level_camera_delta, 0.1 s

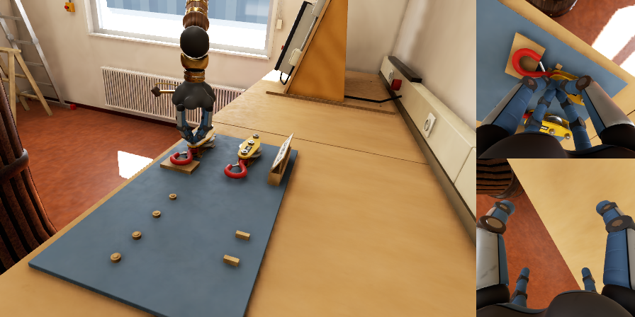R -424 164 -4, 1 100 -1, 2 -1 -100, 195, tips 0 -110 179, 109 0 179, 0 109 179, -109 0 179. L -110 380 845, 0 100 1, -83 0 55, 4, tips 0 13 176, 12 3 176, 1 -10 176, -14 -3 177. Base. Camera 1416, 4 47 88, 100 -8 0

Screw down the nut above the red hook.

R501500500i500500500m500500500 L499504500500499500510t500507503i505498502m500496502r496502502 B500500500
